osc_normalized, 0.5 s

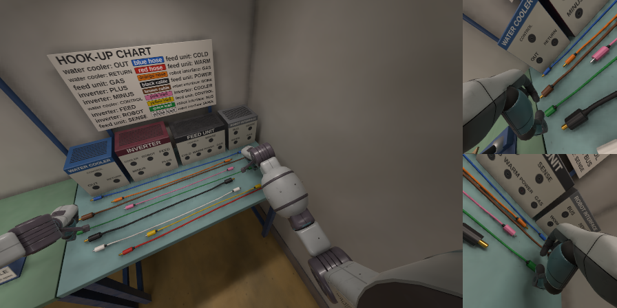R 731 -259 45, 15 -27 -95, 97 23 9, 12, tips 24 36 133, 26 81 135, 8 54 93. L 536 548 48, 1 31 -95, -97 -24 -8, 12, tips 24 -35 133, 26 -81 135, 8 -54 93. Base. Camera 130 -18 736, 70 -15 -69, -21 -98 0

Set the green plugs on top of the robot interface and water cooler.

[-0.003, 0.022, -0.247, 0.002, 0.007, 0.000, 0.81, 0.000, 0.000, 0.000, 0.000, 0.000, 0.000, 0.000, 0.000, 0.000, -0.005, 0.005, -0.240, 0.000, 0.000, 0.000, 0.80, 0.000, 0.000, 0.000, 0.000, 0.000, 0.000, 0.000, 0.000, 0.000, 0.000, 0.000, 0.000]
